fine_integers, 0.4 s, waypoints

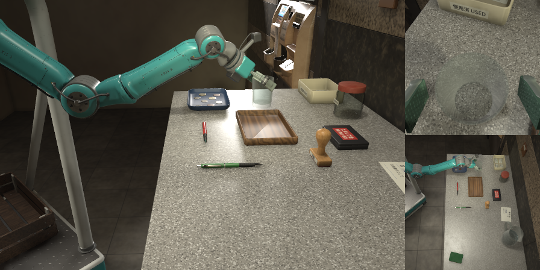R 864 682 71, 30 73 -61, 93 -38 0, 96. Camera 1429 -181 360, -63 65 -41, 72 69 -2
86414,68177,7149,-20296,-13671,-9996,9600

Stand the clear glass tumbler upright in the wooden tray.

86515,68535,4870,-20219,-13759,-9952,9600
